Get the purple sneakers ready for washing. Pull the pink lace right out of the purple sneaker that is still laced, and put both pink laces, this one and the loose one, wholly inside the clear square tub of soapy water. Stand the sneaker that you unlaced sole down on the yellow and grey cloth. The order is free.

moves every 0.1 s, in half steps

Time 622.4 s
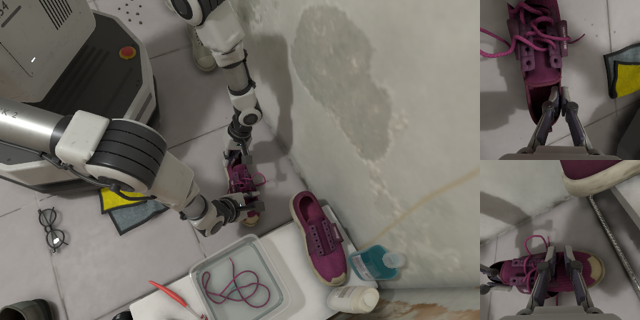C565 R523715321561566544525536410015e463605303 L503718351479593471405473483004e485597387

hold
hold
R497498501500500500485
hold
R497500501
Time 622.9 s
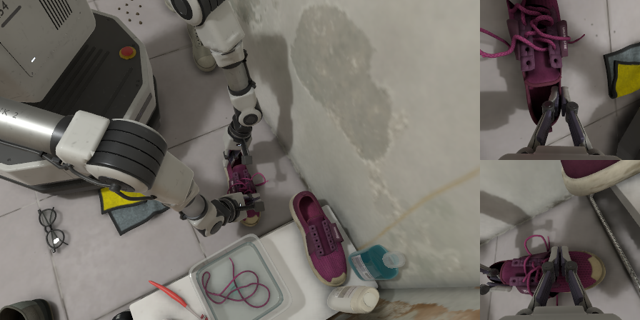C565 R523715321561566544525536410002e463605303 L503718351479593471405473483004e485597387

hold
hold
hold
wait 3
R490484497
R482470495
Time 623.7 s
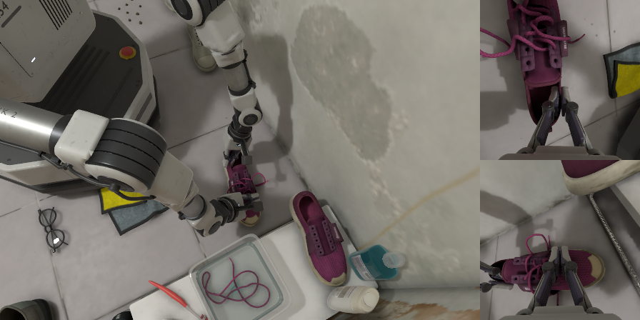C565 R522715321561566544525536410002e463604303 L503718351479593471405473483004e485597387

R481462494
R481468494
R486480497
hold
hold
hold
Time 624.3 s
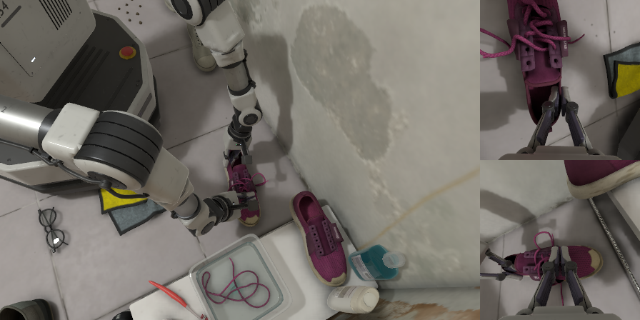C565 R519709319561566544525536410002e463597302 L503718351479593470405473484004e485597387

R488490498
R474482497
R469478498
R469478498
R469480498
